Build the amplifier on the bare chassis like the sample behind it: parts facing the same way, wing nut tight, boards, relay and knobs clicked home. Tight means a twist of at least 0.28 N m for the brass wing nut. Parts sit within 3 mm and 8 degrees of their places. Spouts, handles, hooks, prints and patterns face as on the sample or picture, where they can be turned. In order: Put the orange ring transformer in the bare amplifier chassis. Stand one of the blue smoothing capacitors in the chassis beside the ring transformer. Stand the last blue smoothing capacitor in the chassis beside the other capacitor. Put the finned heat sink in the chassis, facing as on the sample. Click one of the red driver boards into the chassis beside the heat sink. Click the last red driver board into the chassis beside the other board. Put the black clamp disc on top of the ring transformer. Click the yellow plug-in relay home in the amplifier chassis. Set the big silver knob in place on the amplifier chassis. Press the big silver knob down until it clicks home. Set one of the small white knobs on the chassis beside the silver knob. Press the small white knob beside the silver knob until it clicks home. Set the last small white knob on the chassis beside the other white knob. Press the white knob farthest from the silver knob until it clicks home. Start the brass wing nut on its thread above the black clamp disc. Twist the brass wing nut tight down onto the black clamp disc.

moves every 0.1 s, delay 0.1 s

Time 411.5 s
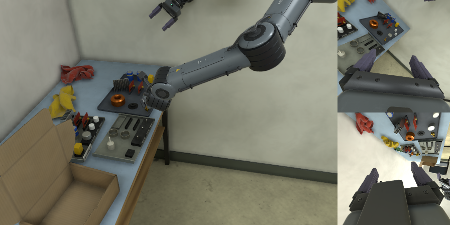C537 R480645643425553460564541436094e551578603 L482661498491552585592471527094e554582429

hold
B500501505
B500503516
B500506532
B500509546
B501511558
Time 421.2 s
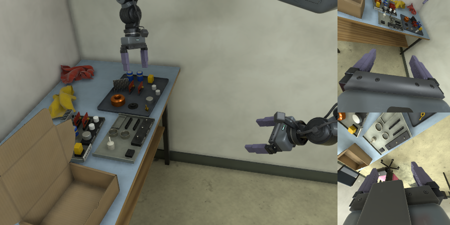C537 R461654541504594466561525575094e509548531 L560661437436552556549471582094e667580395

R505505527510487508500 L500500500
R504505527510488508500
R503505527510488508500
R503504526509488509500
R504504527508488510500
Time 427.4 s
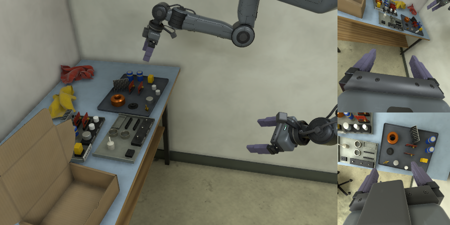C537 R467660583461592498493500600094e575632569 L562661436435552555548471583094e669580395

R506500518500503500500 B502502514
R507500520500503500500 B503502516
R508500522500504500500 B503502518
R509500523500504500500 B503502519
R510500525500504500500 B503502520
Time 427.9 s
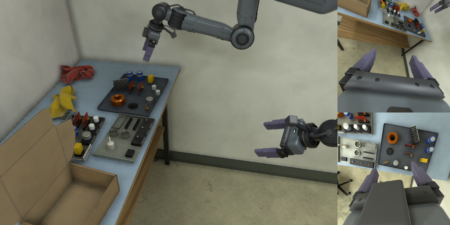C537 R467660583461592497493500600094e574632562 L566661431432552552543471586094e676580397

R510500528500504500500 B503503521
R511500528500505500500 B503503522
R511500528500505500500 B503503523
R511500530501505500500 B504503523
R511500530500505500500 B504503523
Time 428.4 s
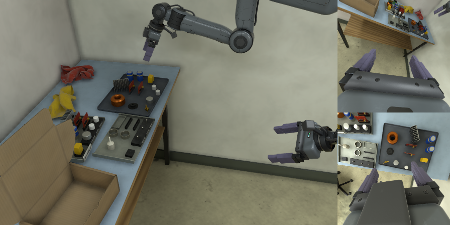C537 R468660583461592497493500600094e570631551 L574661425428552546536471589094e686580400

R511500529500505500500 B504503524
R511500529500505500500 B503503524
R511500530501505499500 B503503523
R510500528501504499500 B503502522
R510500527500504500500 B504502521
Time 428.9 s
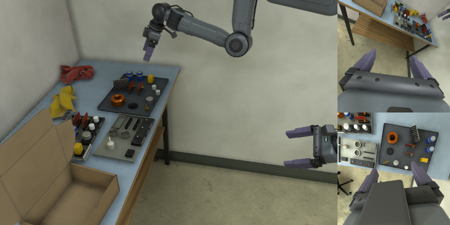C537 R468660583461592497493500600094e565630541 L582661419424552539527471592094e696580404

R509500525500504500500 B503503520
R509500524500504500500 B503503519
R509500524500504500500 B503502518
R507500521500504500500 B503502517
R506500518501503500500 B502502515
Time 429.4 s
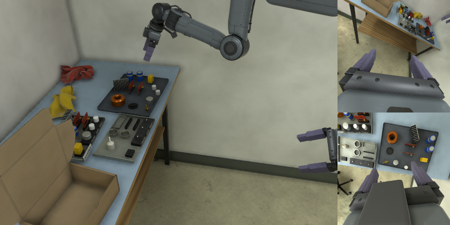C537 R468660584461592497493500600094e559629532 L590661414421552533520471594094e705580408

R507500516501503500500 B502501513
R505500514 B501501511
R503500510500502500500 B501501508
R503500507 B501501506
R502500505 B501501504
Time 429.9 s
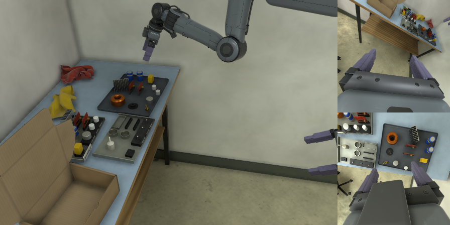C537 R467660583461592498493500600094e556629527 L595661412420552529516471594094e710580411

R501500503
hold
hold
hold
hold
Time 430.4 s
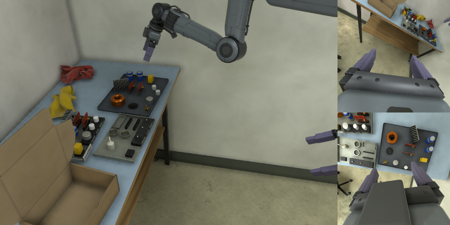C537 R468660583461592498493500600094e556629527 L595661411420552529515471595094e711580411

R500501500 L500501500
R500505500e500505500 L500505500e500505500
R500512500e500512500 L500512500e500512500
R500519500e500518500 L500519500e500518500
R500523500e500520499 L500524500e499522500
R500525500e500520498 L500525500e499523501
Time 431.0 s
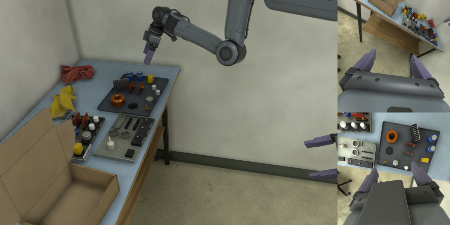C537 R468666583461592498493500600094e556633526 L595666411420552529515471595094e710585411

R500522500e500520499 L500521500e500521501
R500519500e500520500 L500519500e500519500
R500519500e500520500 L500519500e500519500
R500520500e500520500 L500520500e500520500
R500520500e500520500 L500520500e500520500
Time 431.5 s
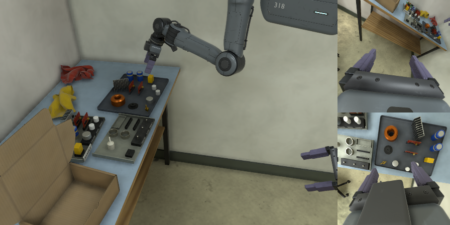C537 R468678583461592498493500600094e556645526 L595679411420552529515471595094e710597411

R500520500e500520500 L500519500e500520500
R500519500e500520500 L500519500e500519500
R500517500e500520501 L500518500e501518500
R500513500e500520502 L500513500e502515499
Re500512502 L500506500e502508500
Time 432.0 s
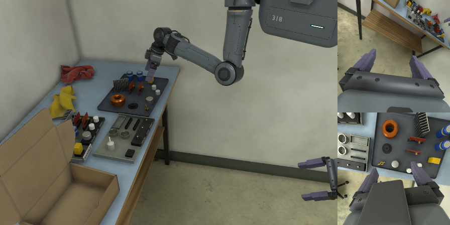C537 R468688583461592498493500600094e556655526 L595689411420552529515471595094e710607411

hold
hold
hold
hold
R494503500500501500500
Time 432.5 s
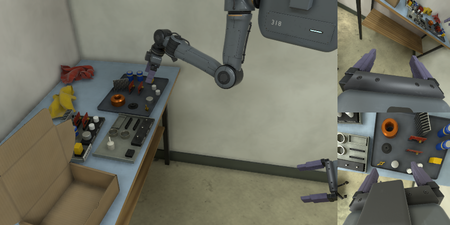C537 R468690583461592498493500600094e556658527 L595691411420552529515471595094e711609411

R486506499500503500500
R474510499500506501500
R465514498500508501500
R458516498500508501500
R456517498500509501500
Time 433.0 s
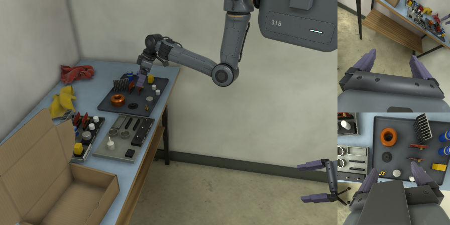C537 R455695583460592501502500600094e553660534 L595691411420552529515471595094e711609411

R455518497500510502500
R456519497500509502500
R459520497500509501500
R463520498500508501500 L500500500
R473518498500505501500
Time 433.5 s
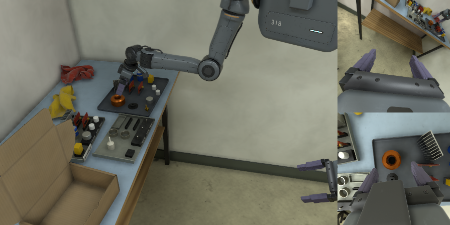C537 R432706582460591508519500598094e539658544 L595691411420552529515471595094e711609411

R485514498500503501500
R494510499
R498506500
R500503500
hold
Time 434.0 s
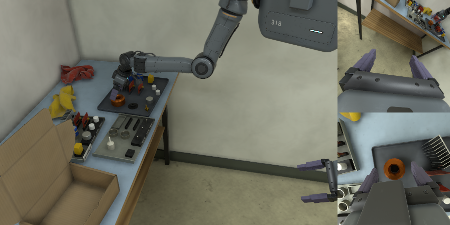C537 R426712582459591510523500597094e532655545 L595691411420552529515471595094e711609411

hold
hold
R500506499
R501513498
R501519498
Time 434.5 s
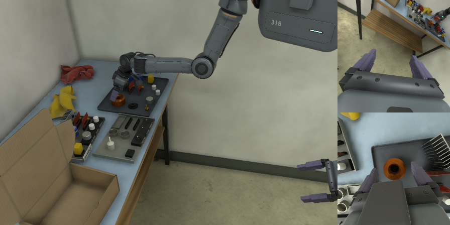C537 R426714582459591510523500597094e532655544 L595691411420552529515471595094e711609411

R500521500499500500460
R500516501499500500460
R500509500500500500460
hold
R500501500
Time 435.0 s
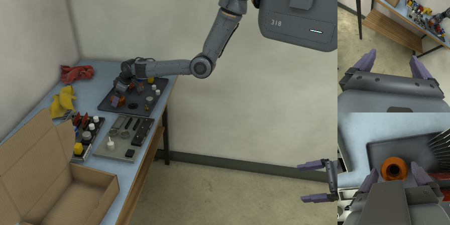C537 R426722581459591509523500597092e531655544 L595691411420552529515471595094e711609411

R500500500500500500460
R500500500500500500460
R500500500500500500490
R500500500500500500490
R500500500500500500490
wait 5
R500492499
R500483496500499500500
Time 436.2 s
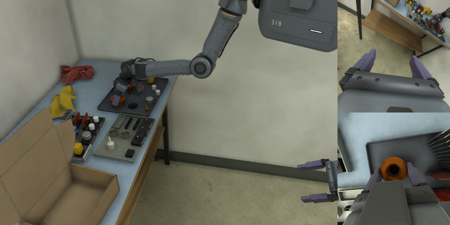C537 R426722581460591509523500597072e531655544 L595691411420552529515471595094e711609411

R499473485500497501500
R500468471500494501500
R501473457500491500500
R502480449500490500500
R502486446500489500500
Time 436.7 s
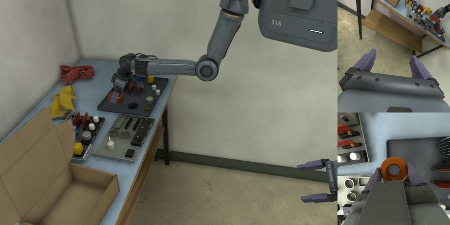C537 R426708566459591505513500599072e535656541 L595691411420552529515471595094e711609411

R502488445500488500500
R502490445500489500500
R501490445500489501500
R502490445500488500500
R502490445499489500500
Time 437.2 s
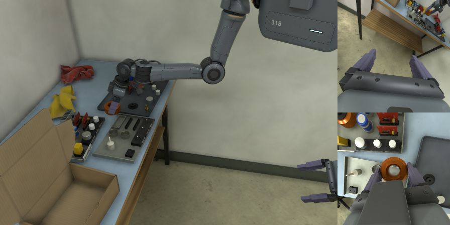C537 R427703536458591497492500600072e540657537 L596691411420552529515471595094e711609411

R502491445499489500500
R502493444500488500500e497496485
R502494445500489500500
R502497448500489500500
R502502462500492501500
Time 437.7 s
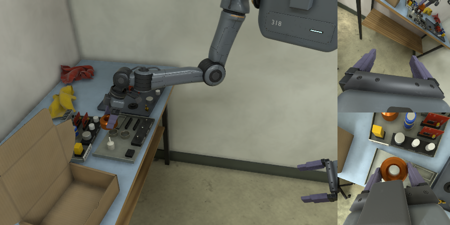C537 R428699506460591488471500596072e538656530 L595691411420552529515471595094e711609411

R501505476499495501500
R501506489
R500505496500499500500
hold
hold
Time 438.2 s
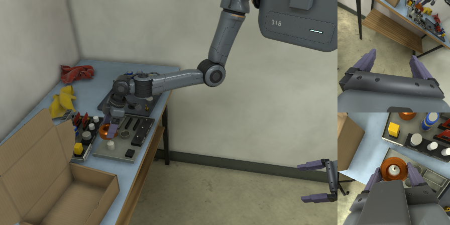C537 R429703496461591485464500593072e537654526 L595691411420552529515471595094e711609411

hold
hold
hold
R499498501
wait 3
R500503500
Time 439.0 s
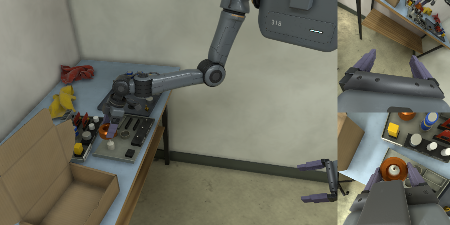C537 R429702497461591485464500593072e537654526 L595691411420552529515471595094e711609411

R500509500
R500515500
R500519499
R500521500
R500523501
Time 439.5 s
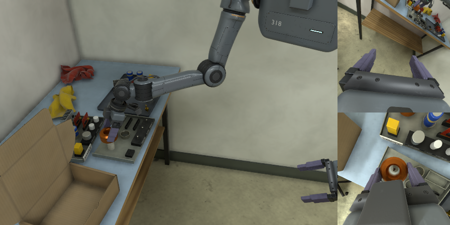C537 R429709496461591485464500593072e537654525 L596691411420552529515471595094e711609411

R500522500
R500520500500500500515
R499514501500500500500
R499506501
R500502500
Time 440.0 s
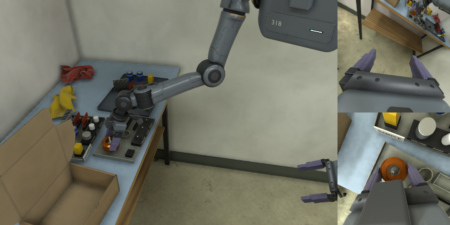C537 R428720497461591485464500593077e536653524 L596691411420552529515471595094e711609411

hold
hold
hold
hold
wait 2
R500492500
